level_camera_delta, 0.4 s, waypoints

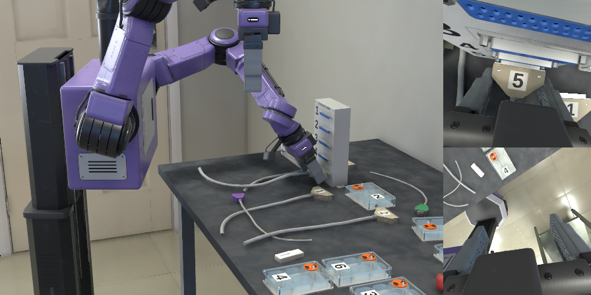R 51 258 1189, 0 100 0, -3 0 -100, 94. L 245 660 1803, 48 86 16, 32 0 -95, 69. Base. Camera 690, 0 31 95, 100 1 0

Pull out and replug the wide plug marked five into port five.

R494499498 L513506504501500496490 B500500500
